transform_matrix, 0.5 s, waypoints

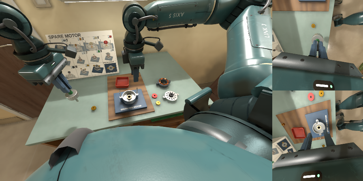R 375 -188 210, 1 -1 -100, -96 29 -1, 39. L 425 79 223, 0 0 -100, -87 49 0, 7. Base. Head -29 50. Camera 97 -38 481, 56 -32 -76, -49 -87 0
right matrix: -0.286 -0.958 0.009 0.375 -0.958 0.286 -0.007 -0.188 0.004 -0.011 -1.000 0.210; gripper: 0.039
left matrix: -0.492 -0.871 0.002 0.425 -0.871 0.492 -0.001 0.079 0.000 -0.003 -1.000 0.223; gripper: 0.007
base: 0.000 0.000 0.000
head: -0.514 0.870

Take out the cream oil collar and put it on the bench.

right matrix: -0.286 -0.958 0.009 0.385 -0.958 0.286 -0.007 -0.155 0.004 -0.011 -1.000 0.095
left matrix: -0.491 -0.871 0.003 0.425 -0.871 0.491 -0.002 0.079 0.000 -0.004 -1.000 0.224; gripper: 0.000
head: -0.513 0.869
